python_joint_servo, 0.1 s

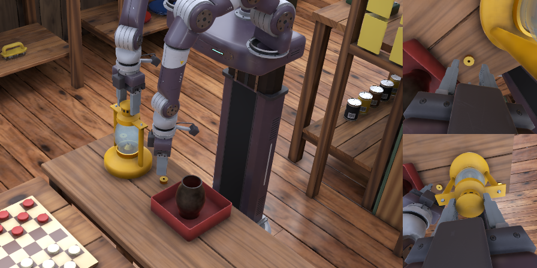R joints -26 48 2 101 0 28 26, 441 -3 1024, 0 0 -100, 0 -100 0, 51. L joints -9 51 41 79 0 9 -37, 416 130 865, 1 0 -100, -72 -69 0, 42. Torso joints 867. Base. Camera 1351 1140 1983, -60 -55 -58, -71 70 8
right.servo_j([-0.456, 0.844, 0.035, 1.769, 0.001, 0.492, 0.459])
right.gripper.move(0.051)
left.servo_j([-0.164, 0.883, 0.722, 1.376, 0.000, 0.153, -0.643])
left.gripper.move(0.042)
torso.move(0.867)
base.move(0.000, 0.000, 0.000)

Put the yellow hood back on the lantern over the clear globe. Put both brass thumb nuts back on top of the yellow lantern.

right.servo_j([-0.456, 0.858, 0.043, 1.764, 0.001, 0.474, 0.460])
right.gripper.move(0.041)
